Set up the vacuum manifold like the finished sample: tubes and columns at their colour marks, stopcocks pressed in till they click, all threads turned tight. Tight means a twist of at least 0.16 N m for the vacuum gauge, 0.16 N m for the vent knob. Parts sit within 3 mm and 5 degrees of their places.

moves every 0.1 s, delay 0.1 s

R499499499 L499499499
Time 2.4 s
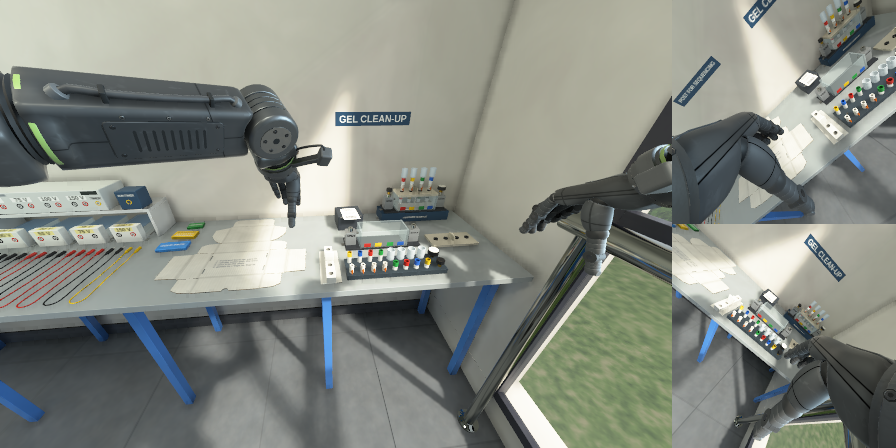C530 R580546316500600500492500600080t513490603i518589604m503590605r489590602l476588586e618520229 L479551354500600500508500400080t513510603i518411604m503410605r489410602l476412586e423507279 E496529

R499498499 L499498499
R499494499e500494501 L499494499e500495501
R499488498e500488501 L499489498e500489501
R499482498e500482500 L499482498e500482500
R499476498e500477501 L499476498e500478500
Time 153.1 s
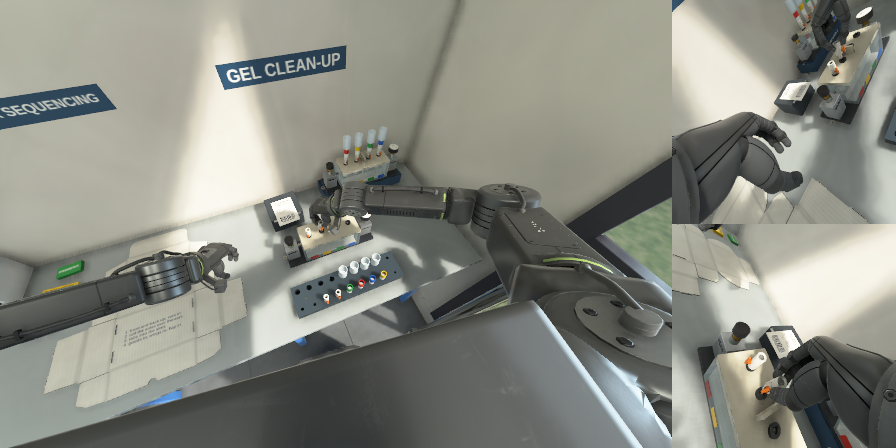C556 R488645349497600503417495556008t513527604i520548605m505548606r492536547l482535543e579583311 L431636308499600501493501400034t513484604i520438605m505438605r491466555l482467550e375562242 E486556

R500502499502507494500
R500504499
R500505499
R501506499
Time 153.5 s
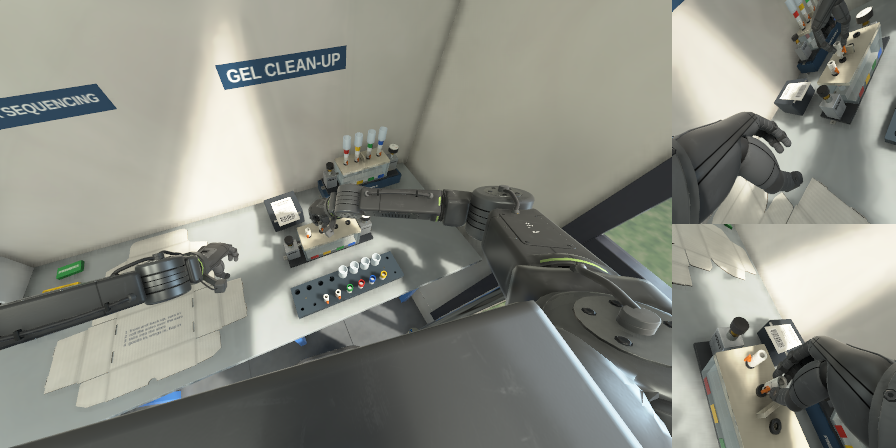C556 R489646349502600505421499561008t513527604i520548605m505548606r492536547l482535543e577585312 L431636308499600501493501400034t513484604i520438605m505438605r491466555l482467550e375562242 E486556

R501507499
R501507499
R501507499
R500506499
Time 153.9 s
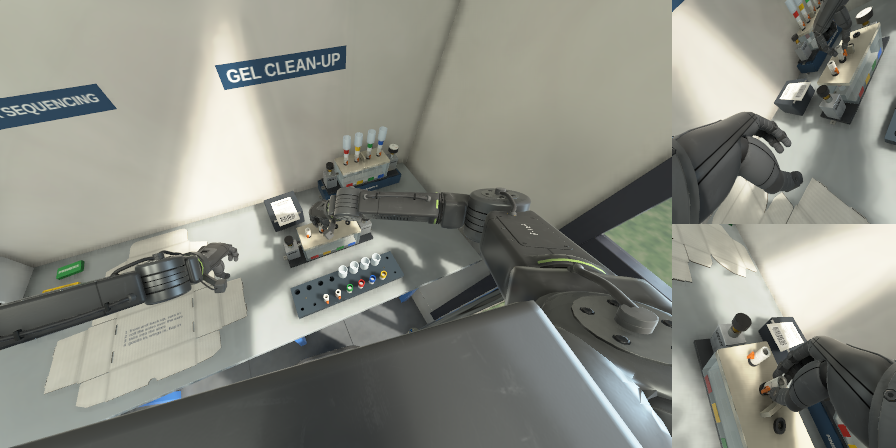C556 R488649349502600505421499561008t513527604i520548605m505548606r492536547l482535543e576586311 L431636308499600501493501400034t513484604i520438605m505438605r491466555l482467550e375562242 E486556

R500504499
hold
hold
R501503499t501511497i499494498m500494497
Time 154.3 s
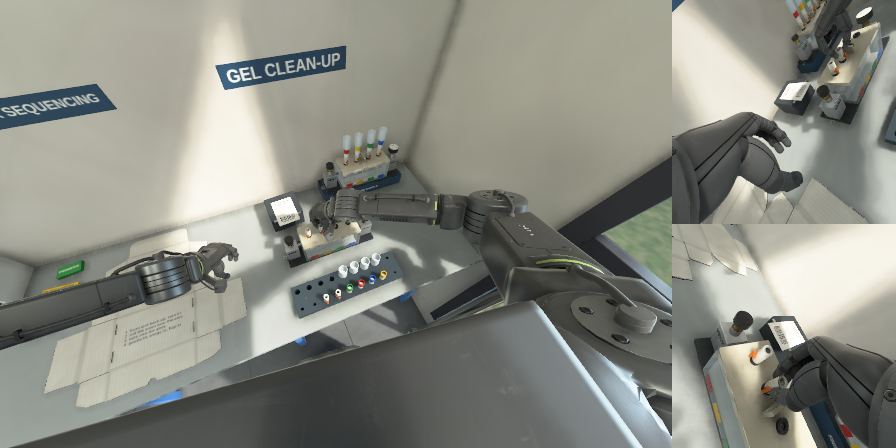C556 R488650349502600505421499561008t512527604i520548605m505548606r492536547l482535543e576587311 L431636308499600501493501400034t513484604i520438605m505438605r491466555l482467550e375562242 E486556

R501506499t502518493i498491496m500491495
R501507499t502520493i498490496m500490495
R501509499t503520492
R501510498
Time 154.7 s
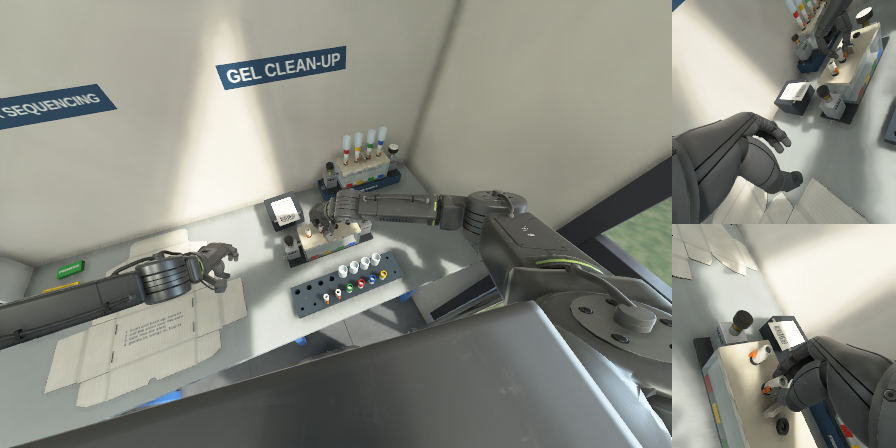C556 R488650349502600505421498561007t512527604i520547605m506547605r492536547l482535543e575587311 L431636309499600501493501400034t513484604i520438605m505438605r491466555l482467550e375562243 E486556

R501511498
R501512498
R502513498
R501513498
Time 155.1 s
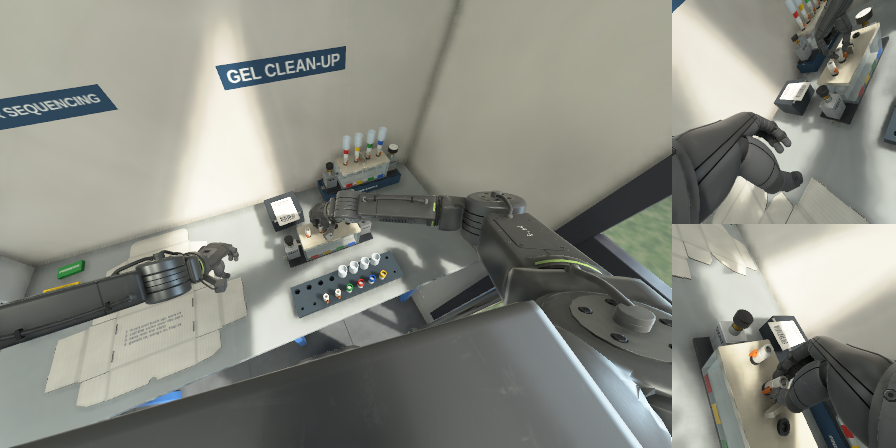C556 R488651350502600506421498561007t512527604i520546605m506547605r492536547l482535543e575587311 L431636309499600501493501400034t513484604i520438605m505438605r491466555l482467550e375562243 E486556

R501514498
hold
hold
hold
